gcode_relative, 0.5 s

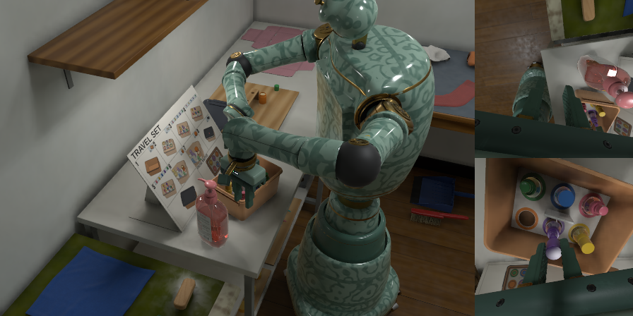R 405 -16 900, 0 0 -100, 33 95 0, 20. L 433 277 1036, -1 0 -100, 62 -78 -1, 28. Base. Camera 556 1162 1898, -10 -77 -63, -99 14 -2

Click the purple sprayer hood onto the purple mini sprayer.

T1 G91 G1 X0.1 Y-1.0 Z-30.7 A0.0 B0.0 C0.0 S0.0
